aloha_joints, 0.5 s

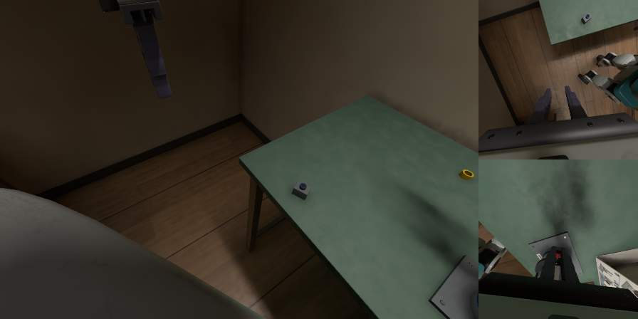R joints 98 40 -110 71 -79 100 -1, 482 -347 100, -32 -18 -93, 49 -87 0, 12. L joints 121 63 -93 103 -70 111 6, 400 329 307, 0 0 -100, -61 -79 0, 36. Torso joints 395. Base. Camera 139 34 511, 59 29 -75, 44 -90 0
[2.116, 1.096, -1.615, 1.800, -1.213, 1.936, 0.111, 0.28, 1.711, 0.696, -1.915, 1.240, -1.386, 1.747, -0.011, 0.10, 0.395, 0.000, 0.000, 0.000]

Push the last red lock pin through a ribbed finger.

[2.115, 1.096, -1.615, 1.799, -1.214, 1.936, 0.111, 0.28, 1.716, 0.723, -1.917, 1.273, -1.389, 1.746, -0.004, 0.00, 0.395, 0.000, 0.000, 0.000]
